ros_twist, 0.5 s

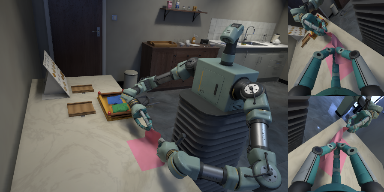R 425 -43 97, -19 90 -40, 96 26 13, 0, tips 0 -9 148, 6 4 149, -5 5 149. L 432 111 98, -23 -89 -39, -94 31 -13, 0, tips 0 8 148, 4 -7 148, -6 -5 148. Base. Camera 867 716 693, -42 -80 -43, -90 42 9

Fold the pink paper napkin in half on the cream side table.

right_twist: {linear: {x: 0.092, y: -0.006, z: -0.054}, angular: {x: -0.06, y: 0.93, z: -0.50}}
right_gripper: {position: 0.000}
right_thumb: {thumb_x: 0.000, thumb_y: 0.000, thumb_z: 0.000}
right_index: {index_x: 0.000, index_y: 0.000, index_z: 0.000}
right_middle: {middle_x: 0.000, middle_y: 0.000, middle_z: 0.000}
left_twist: {linear: {x: 0.096, y: -0.003, z: -0.054}, angular: {x: 0.11, y: 0.93, z: 0.51}}
left_gripper: {position: 0.000}
left_thumb: {thumb_x: 0.000, thumb_y: 0.000, thumb_z: 0.000}
left_index: {index_x: 0.000, index_y: 0.000, index_z: 0.000}
left_middle: {middle_x: 0.000, middle_y: 0.000, middle_z: 0.000}
cmd_vel: {linear: {x: 0.000, y: 0.000}, angular: {z: 0.000}}
